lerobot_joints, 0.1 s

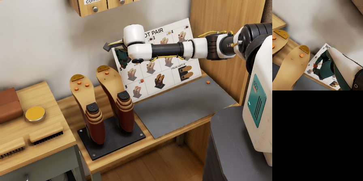R joints 0 52 102 17 -88 75, 401 -562 1010, 0 0 -100, 39 -92 0, 5, tips 15 32 124, 16 59 125, 6 44 67, -10 42 59, -21 40 54. Torso joints 459. Base. Camera 368 581 1912, -1 -73 -68, -100 6 -4
{"j1.pos": 0.4, "j2.pos": 52.4, "j3.pos": 101.9, "j4.pos": 17.3, "j5.pos": -88.3, "j6.pos": 74.5, "grip.pos": 5, "thumb_x.pos": 15.2, "thumb_y.pos": 31.8, "thumb_z.pos": 123.6, "index_x.pos": 15.7, "index_y.pos": 59.4, "index_z.pos": 124.6, "middle_x.pos": 6.4, "middle_y.pos": 43.9, "middle_z.pos": 67.2, "ring_x.pos": -9.6, "ring_y.pos": 41.7, "ring_z.pos": 59.2, "little_x.pos": -21.3, "little_y.pos": 40.4, "little_z.pos": 53.9, "t1.pos": 458.7, "forward.pos": 0.0, "left.pos": 0.0, "turn_left.pos": 0.0}

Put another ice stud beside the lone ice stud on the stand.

{"j1.pos": 5.9, "j2.pos": 46.4, "j3.pos": 100.9, "j4.pos": 14.3, "j5.pos": -86.7, "j6.pos": 62.5, "grip.pos": 0, "thumb_x.pos": 15.8, "thumb_y.pos": 35.4, "thumb_z.pos": 122.7, "index_x.pos": 15.7, "index_y.pos": 56.4, "index_z.pos": 123.7, "middle_x.pos": 6.3, "middle_y.pos": 43.8, "middle_z.pos": 67.0, "ring_x.pos": -9.7, "ring_y.pos": 41.8, "ring_z.pos": 59.0, "little_x.pos": -21.0, "little_y.pos": 40.3, "little_z.pos": 53.9, "t1.pos": 458.7, "forward.pos": 0.0, "left.pos": 0.0, "turn_left.pos": 0.0}
